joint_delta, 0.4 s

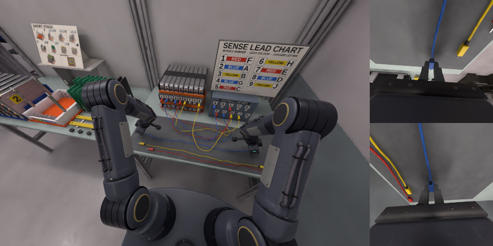R joints -15 47 -26 102 -49 42 126, 473 -327 36, 1 -48 -88, 100 2 0, 12. L joints 4 42 -15 100 -63 43 125, 468 413 36, 1 49 -87, -100 1 0, 12. Torso joints 531. Base. Camera 50 16 717, 63 13 -77, 20 -98 0

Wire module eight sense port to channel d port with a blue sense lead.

R469400531498487552353488 L435412548520515557380488 B500500500
